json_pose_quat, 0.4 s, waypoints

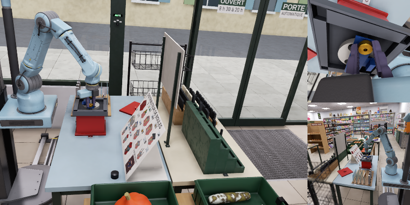R 424 -233 983, 1 0 -100, -88 -47 0, 22. Base. Camera 433 -1578 1625, 22 88 -42, 98 -20 9
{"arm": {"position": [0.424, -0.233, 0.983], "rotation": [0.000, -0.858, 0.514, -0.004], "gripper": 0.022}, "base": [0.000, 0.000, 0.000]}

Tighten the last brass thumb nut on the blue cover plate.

{"arm": {"position": [0.425, -0.241, 0.983], "rotation": [0.002, -0.559, 0.829, -0.005], "gripper": 0.000}}
